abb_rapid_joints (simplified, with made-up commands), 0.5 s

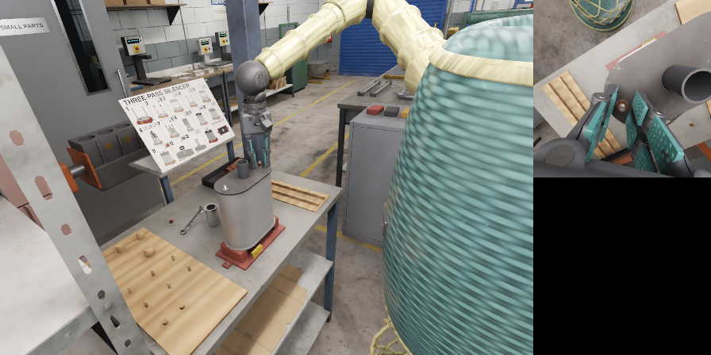R joints 144 58 35 132 -74 -69 -61, 539 -288 261, 0 0 -100, 88 48 0, 24. Torso joints 748. Base. Camera 240 414 627, 33 -81 -49, -94 -33 -7
MoveAbsJ [143.9,57.7,34.5,131.7,-74.0,-68.8,-60.7], v10, fine, tool0;
g_MoveTo 23.7;
Set_torso [748.3];
Set_base [0.0,0.0,0.0];

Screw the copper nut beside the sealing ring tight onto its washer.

MoveAbsJ [140.3,59.8,38.9,131.7,-75.5,-71.7,-118.2], v40, fine, tool0;
